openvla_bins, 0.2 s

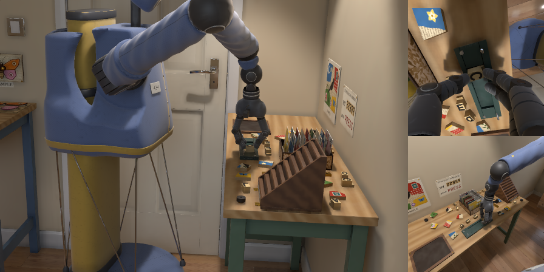R 172 24 1890, 2 91 40, -93 -13 35, 27, tips 0 -24 177, 15 22 180, -15 29 178. Base. Camera 1414, 3 -96 -28

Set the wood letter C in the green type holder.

131 131 128 129 124 142 21 128 128 128 128 128 128 128 128 128 128 128 128
